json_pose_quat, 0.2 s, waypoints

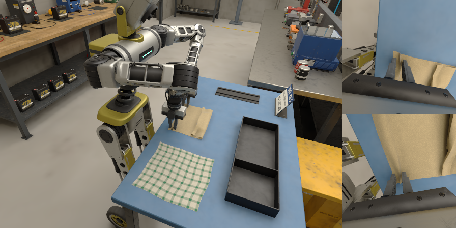R 234 28 13, -1 0 -100, 100 4 -1, 16. L 223 239 13, 0 0 -100, 100 4 0, 16. Base. Camera 543 -762 719, -30 74 -60, 91 40 4
{"right": {"position": [0.234, 0.028, 0.013], "rotation": [0.003, -0.692, -0.722, 0.003], "gripper": 0.016}, "left": {"position": [0.223, 0.239, 0.013], "rotation": [0.001, -0.694, -0.720, -0.001], "gripper": 0.016}, "base": [0.000, 0.000, 0.000]}

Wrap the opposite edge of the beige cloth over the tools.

{"right": {"position": [0.237, 0.028, 0.012], "rotation": [0.002, -0.693, -0.721, 0.004], "gripper": 0.009}, "left": {"position": [0.226, 0.239, 0.011], "rotation": [0.001, -0.693, -0.721, -0.002], "gripper": 0.009}}
